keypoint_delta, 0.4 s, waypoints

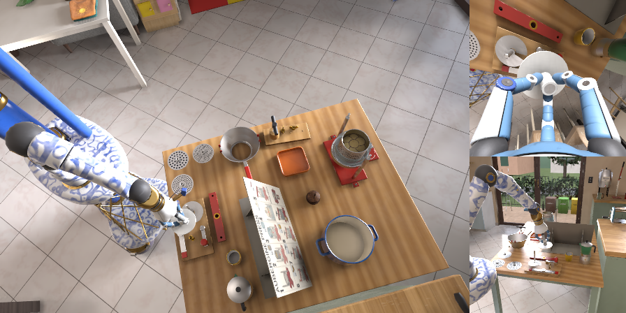R -316 1047 240, 28 95 -14, 7 -17 -98, 20, tips 0 -17 145, 14 9 145, -16 10 145. Base. Camera 1264, -10 90 42, 99 11 0

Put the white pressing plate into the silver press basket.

R500500501501497485499501513t500523486i473485481m529481478 B487521487
